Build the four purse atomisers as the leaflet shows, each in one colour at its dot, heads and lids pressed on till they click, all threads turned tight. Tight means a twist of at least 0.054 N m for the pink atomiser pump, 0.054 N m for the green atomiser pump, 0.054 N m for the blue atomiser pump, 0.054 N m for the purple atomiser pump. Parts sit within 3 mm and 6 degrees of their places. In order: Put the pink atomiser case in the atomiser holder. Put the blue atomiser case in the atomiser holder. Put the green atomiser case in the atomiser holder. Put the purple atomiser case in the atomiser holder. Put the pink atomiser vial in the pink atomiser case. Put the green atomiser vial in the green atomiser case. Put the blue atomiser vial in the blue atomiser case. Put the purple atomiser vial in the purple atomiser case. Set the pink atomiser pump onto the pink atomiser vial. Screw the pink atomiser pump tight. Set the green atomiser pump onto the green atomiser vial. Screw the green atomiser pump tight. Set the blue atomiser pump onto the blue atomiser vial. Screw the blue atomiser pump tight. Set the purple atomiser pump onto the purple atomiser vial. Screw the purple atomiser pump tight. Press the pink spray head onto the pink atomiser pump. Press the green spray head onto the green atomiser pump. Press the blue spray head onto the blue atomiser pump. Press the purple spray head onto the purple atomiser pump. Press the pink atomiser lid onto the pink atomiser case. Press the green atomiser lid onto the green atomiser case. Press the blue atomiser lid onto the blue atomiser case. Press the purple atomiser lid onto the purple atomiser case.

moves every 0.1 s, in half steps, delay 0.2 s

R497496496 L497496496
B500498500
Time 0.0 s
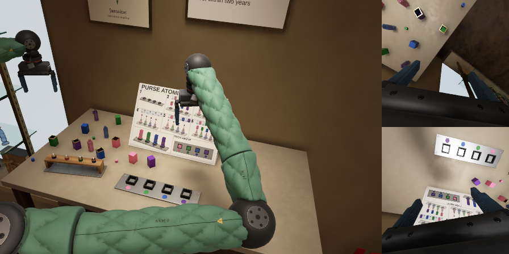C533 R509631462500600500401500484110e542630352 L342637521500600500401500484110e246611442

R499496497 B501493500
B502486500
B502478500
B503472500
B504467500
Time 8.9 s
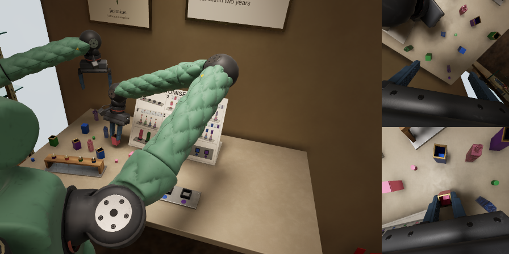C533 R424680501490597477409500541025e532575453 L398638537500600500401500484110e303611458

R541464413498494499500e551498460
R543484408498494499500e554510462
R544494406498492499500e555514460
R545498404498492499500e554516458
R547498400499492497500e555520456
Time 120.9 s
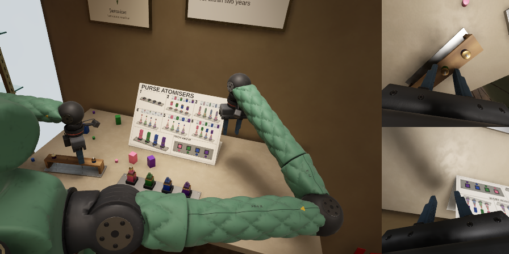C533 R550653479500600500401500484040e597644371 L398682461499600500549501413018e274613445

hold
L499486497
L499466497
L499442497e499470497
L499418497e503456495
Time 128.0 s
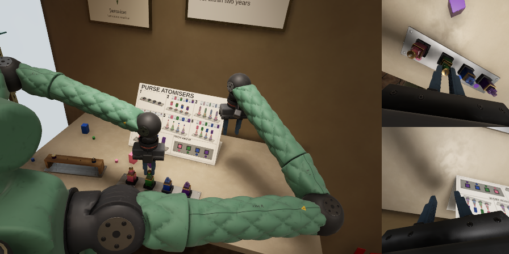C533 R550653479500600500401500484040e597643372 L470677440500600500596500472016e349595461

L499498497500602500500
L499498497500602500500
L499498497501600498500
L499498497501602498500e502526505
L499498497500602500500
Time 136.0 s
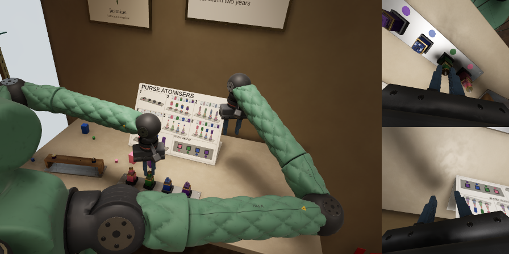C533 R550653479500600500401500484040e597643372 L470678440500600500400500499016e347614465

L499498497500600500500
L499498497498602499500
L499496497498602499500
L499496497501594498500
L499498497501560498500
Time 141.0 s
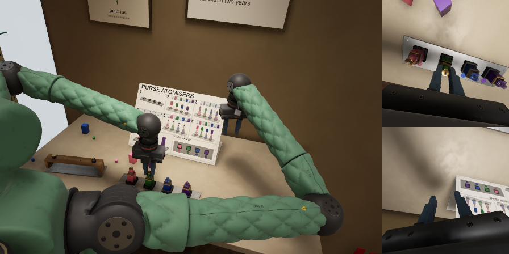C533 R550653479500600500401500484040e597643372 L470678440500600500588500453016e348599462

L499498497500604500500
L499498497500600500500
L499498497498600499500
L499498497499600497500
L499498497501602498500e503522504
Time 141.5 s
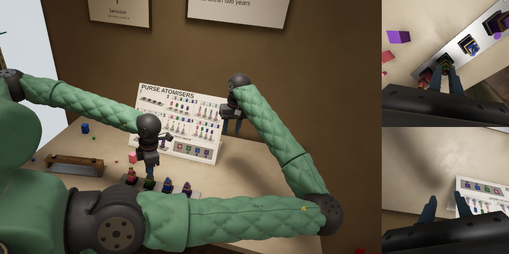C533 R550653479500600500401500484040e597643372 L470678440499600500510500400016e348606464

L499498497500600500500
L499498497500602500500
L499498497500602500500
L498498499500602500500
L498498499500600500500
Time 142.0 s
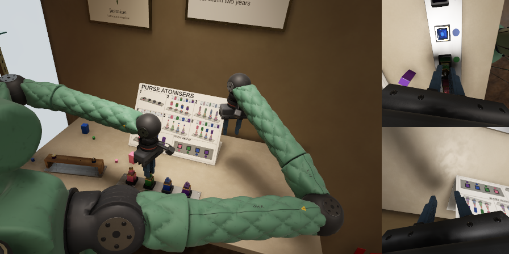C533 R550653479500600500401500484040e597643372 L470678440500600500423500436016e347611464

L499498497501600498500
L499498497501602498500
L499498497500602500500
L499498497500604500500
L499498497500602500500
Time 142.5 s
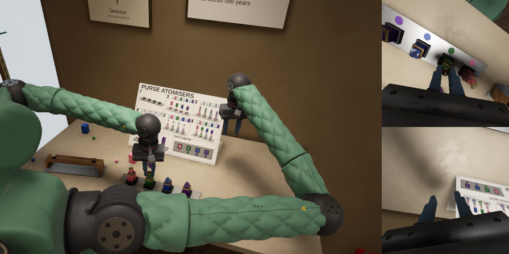C533 R550653479500600500401500484040e597643372 L470678440500600500404500528016e347615465

L499498497500602500500
L499498497500602500500
L499496497498594499500
L499496497498560499500
hold
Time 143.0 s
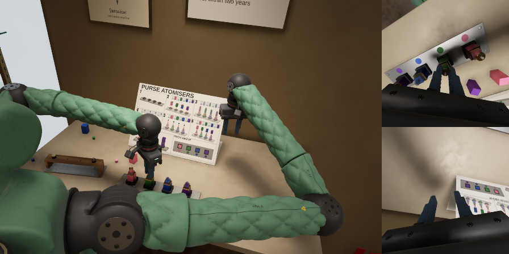C533 R550653479500600500401500484040e597643372 L470678440499600500466500594016e347619465

L499498497501502498500
hold
L499496497500496500510
L499496497500478500509
L498498499501454498500
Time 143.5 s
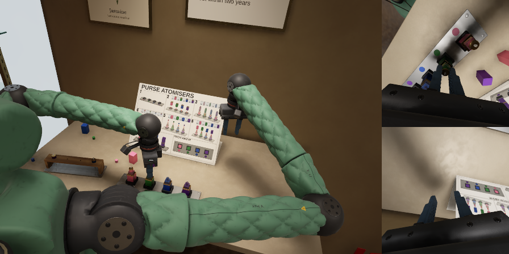C533 R550653479500600500401500484040e597643372 L470678440500600500475500597016e347619465

L496498498501428498500
L497496496500408500500e507488499
L499496497500400500500
L499498497500398500500
L498498499500400500500
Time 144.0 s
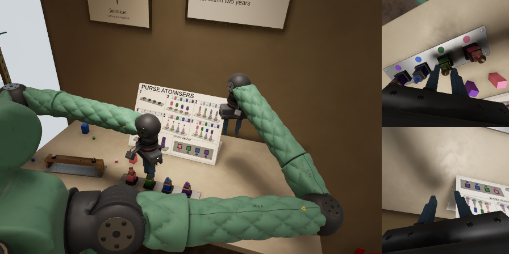C533 R550653479500600500401500484040e597643372 L470678440500600500417500556025e347616465

L498496499500400500500
L499496497500400500500
L497498496500398500500
L497498496500398500500
L499496497500400500500
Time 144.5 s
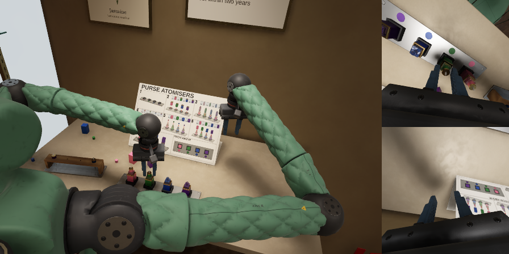C533 R550653479500600500401500484040e597643372 L470678440500600500404500473025e347613465

L498496499501400498500
L498498499501396498500e511482496
L499498497500400500500
L499496497500400500500
L497496496500398500500
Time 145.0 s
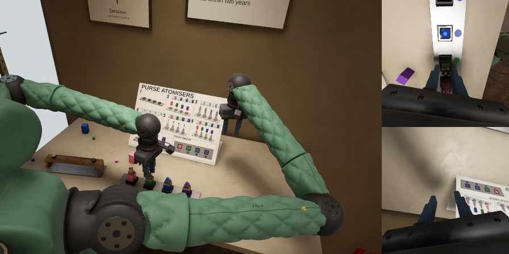C533 R550653479500600500401500484040e597643372 L470678440500600500468500405025e347607464

L496496498500400500500
L498498499500396500500
L499498497500400500500
L499496497500400500500
L499496497500398500500
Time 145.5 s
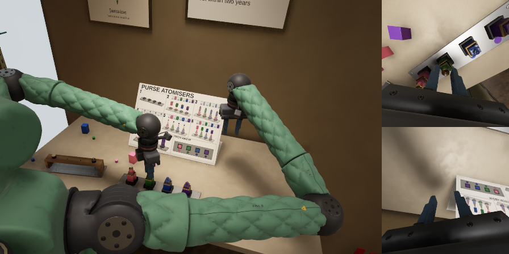C533 R550653479500600500401500484040e597643372 L470678440500600500568500427025e348602463

L499496497500396500500
L497498496502398501500
L496498498502400501500e515472492
L499496497500400500500
L499496497500398500500
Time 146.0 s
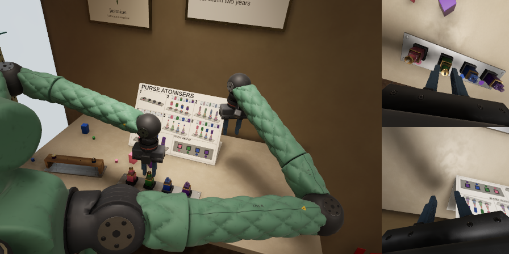C533 R550653479500600500401500484040e597643372 L470678440500600500600500505025e349594461

L499496497500406500500
L499496497500442500500
L498498499500478500500
hold
hold
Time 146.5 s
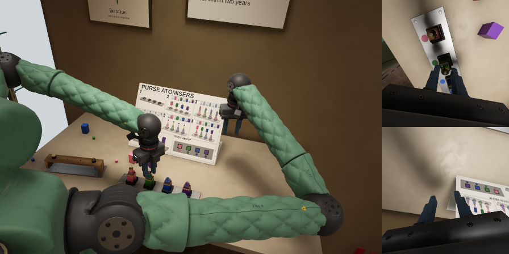C533 R550653479500600500401500484040e597643372 L470678440499600500570500572025e351588459

L497496496500522500482
L497496496500548500500
L498498499500572500500
L499498497500590500500
L499498497501598498500
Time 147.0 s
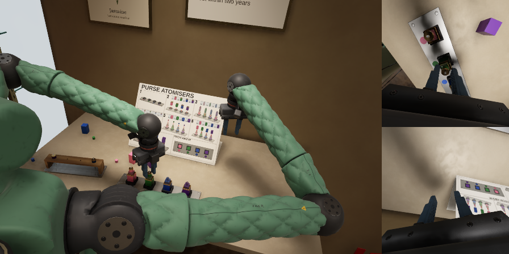C533 R550653479500600500401500484040e597643372 L470678440499600500585501553016e350591460

L499498497501598498500
L499498497500600500500
L499498497500598500500
L499498497500596500500
L499498497500598500500
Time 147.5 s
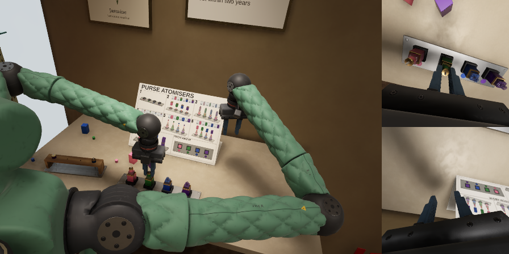C533 R550653479500600500401500484040e597643372 L470678440500600500593501463016e348599462

L499498497498600499500
L499498497498600499500
L499498497501598498500
L499498497501598498500
L499498497500598500500
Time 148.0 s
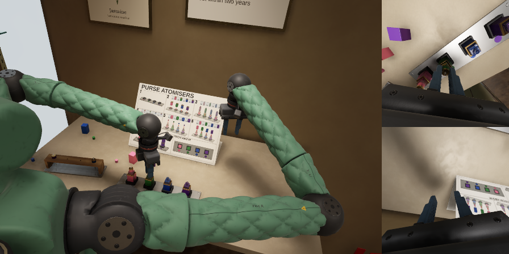C533 R550653479500600500401500484040e597643372 L470678440500600500525500403016e347606464

L499498497500598500500
L499498497500598500500
L499498497500598500500e505518503
L499498497498586499500
L499498497498574499500
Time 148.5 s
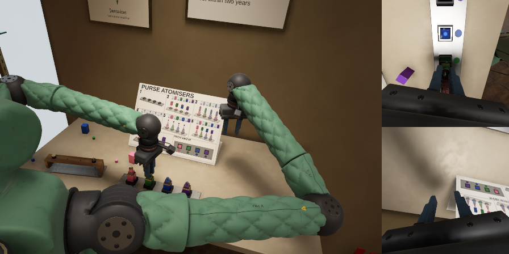C533 R550653479500600500401500484040e597643372 L470678440500600500436500423016e347611464

L498498499501558498500
L499498497501546498500
L499498497500538500500
L499498497500536500500
L499498497500528500500
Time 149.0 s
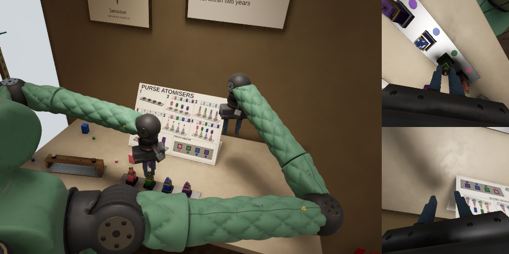C533 R550653479500600500401500484040e597643372 L470678440500600500404500472016e347613465

L499498497501518498500
L499498497501514498500
L499498497500512500500
L499498497500514500500
L499498497500498500500
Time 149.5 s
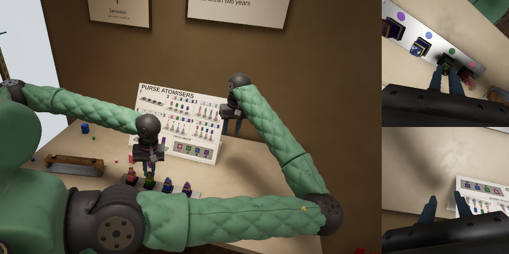C533 R550653479500600500401500484040e597643372 L470678440500600500400500494016e347614465

hold
hold
hold
hold
L498498499501500498520
hold
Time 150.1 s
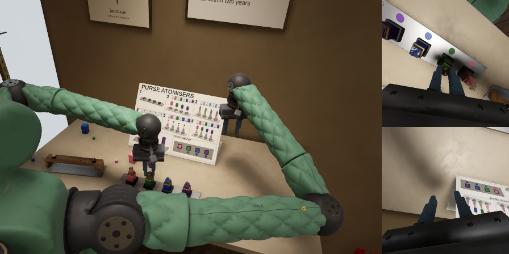C533 R550653479500600500401500484040e597643372 L470678440500600500400500493016e347614465

hold
L497496496
L497496496500494500500
L499496497500476500500
L499498497500454500500
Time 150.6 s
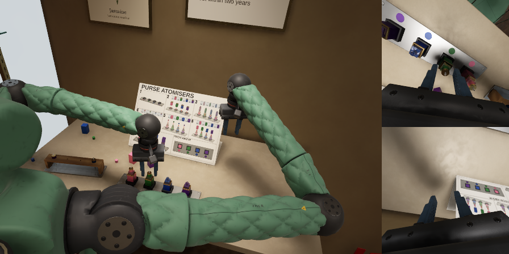C533 R550653479500600500401500484040e597643372 L470678440500600500401500488036e347614465

L499498497500434500500
L499496497500420500500
L498496499500416500500
L496498498500416500500
L497498496500414500500
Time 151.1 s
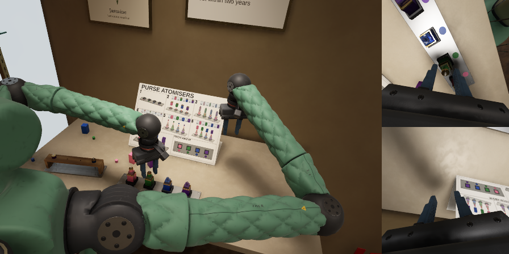C533 R550653479500600500401500484040e597643372 L470678440500600500430500428036e347612465

L499494497500422500500
L499476497500456500500
L496456498500484500500
L494432499
L483420503500496500500
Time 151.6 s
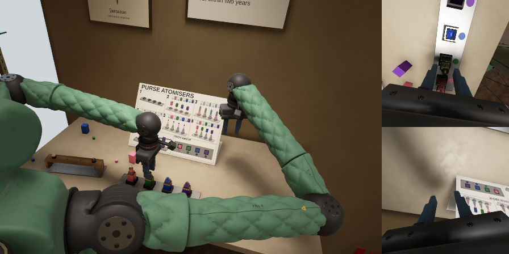C533 R550653479500600500401500484040e597643372 L470672440500600499469499405036e347607464

L454436513502482501500
L427462522502470501500
L413482526500468500500
L410490529500466500500e415494492
L413498526500466500500e421494488
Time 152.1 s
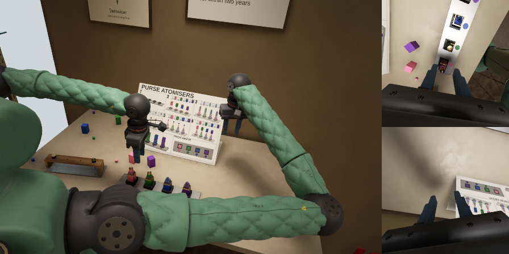C533 R549653479500600500401500484040e597643372 L456660445500600500488500401036e331599462

L413498526500464500500
L411498527500464500500
L413496526500466500500
L413500526499466502500
L414506525499468502500
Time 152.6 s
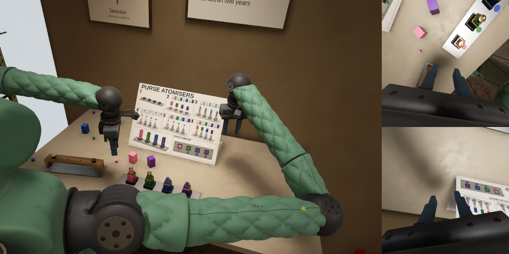C533 R550653479500600500401500484040e597643371 L430660454500600500524500403036e306598456

L421518526500468500500
L432528520502474501500
L454536513502482501500
L472540506500488500500e486520497
L487532503e501516503
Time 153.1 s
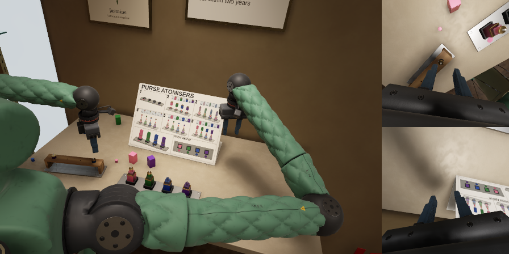C533 R549653479500600500401500484040e597644371 L413667459500600500546500411036e288601450

L494520499
L497510496
hold
hold
L498498499
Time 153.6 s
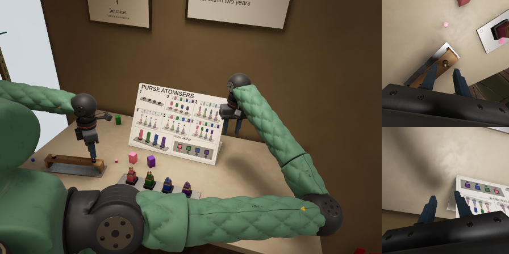C533 R550653479500600500401500484040e597644371 L411672460500600500548500412036e286604450

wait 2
L499510497
L499524497
L499532497
L499532497
L499524497
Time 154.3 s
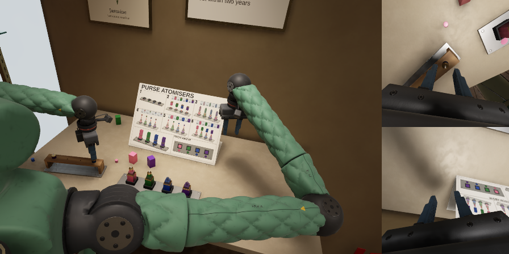C533 R550653479500600500401500484040e597644371 L411676460500600500548500412036e286607451

L499512497
L499506497
hold
hold
hold
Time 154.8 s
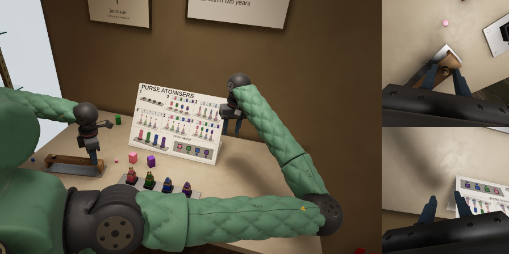C533 R550653479500600500401500484040e597644371 L412682460500600500548500412036e287609452

L499496497500500500472
hold
hold
hold
hold
hold
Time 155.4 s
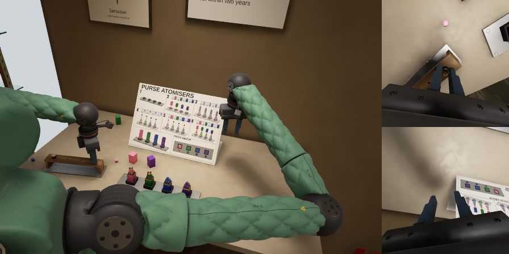C533 R550653479500600500401500484040e597644371 L412682460500600500548500412016e287609452

L498488499
L498468499
L499440497
L499414497
L512408493500492500500e517450497
L537414483500482500500e546446507
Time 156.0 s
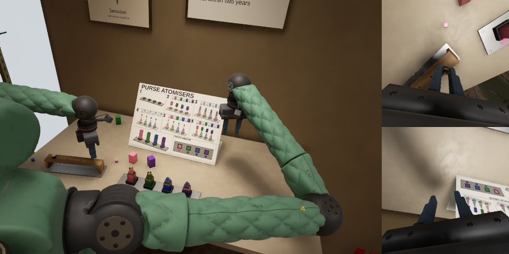C533 R550653479500600500401500484040e597644371 L412670460500600500548500412016e286603450

L561440476499474502500e567456517
L574466476500468500500
L580486473500464500500
L579494472500462500500
L577496471501464498500
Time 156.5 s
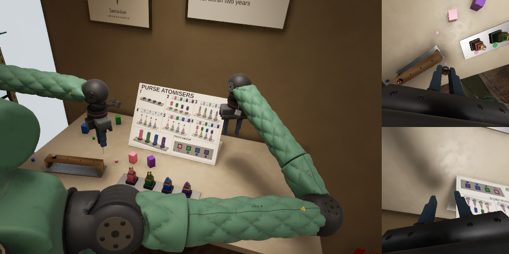C533 R550653479500600500401500484040e597643372 L429656454499600500569500428016e303591454

L580496468501462498500
L579498470501464498500
L579498470500464500500
L581498471500464500500
L579498472501464498500
